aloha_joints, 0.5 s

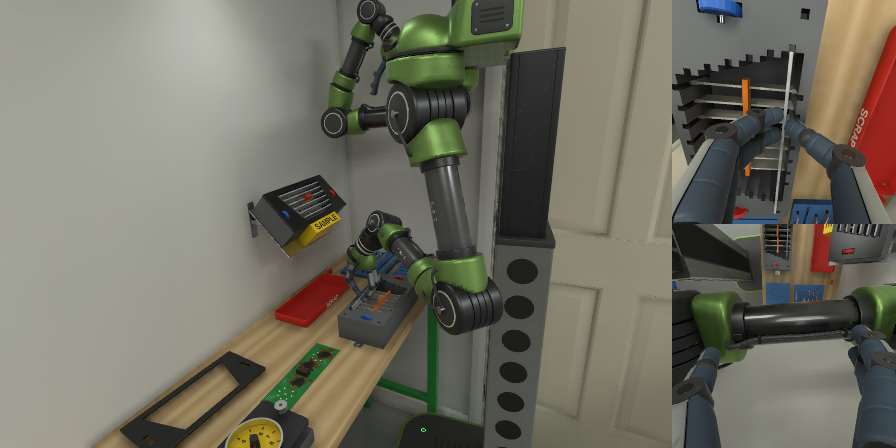R joints 2 80 130 1 111 -1, 253 -229 1514, 0 0 -100, 100 0 0, 126, tips 0 -75 146, 12 74 147, -12 74 147. L joints -47 -28 133 -27 -73 -139, 295 65 936, 4 0 -100, 99 -11 4, 0, tips 0 9 145, 12 -8 147, -12 -8 146. Torso joints 708. Base. Camera -54 969 1471, 40 -86 -31, -92 -40 -7
[-0.827, -0.481, 2.328, -0.478, -1.282, -2.424, 0.00, 0.000, 0.009, 0.145, 0.012, -0.008, 0.147, -0.012, -0.008, 0.146, 0.032, 1.390, 2.264, 0.022, 1.931, -0.017, 1.00, 0.000, -0.075, 0.146, 0.012, 0.074, 0.147, -0.012, 0.074, 0.147, 0.708, 0.000, 0.000, 0.000]

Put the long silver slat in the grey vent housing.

[-0.830, -0.482, 2.329, -0.479, -1.284, -2.423, 0.06, 0.000, 0.012, 0.145, 0.012, -0.012, 0.147, -0.012, -0.011, 0.146, 0.032, 1.390, 2.264, 0.022, 1.931, -0.017, 1.00, 0.000, -0.075, 0.146, 0.012, 0.074, 0.147, -0.012, 0.074, 0.147, 0.708, 0.000, 0.000, 0.000]
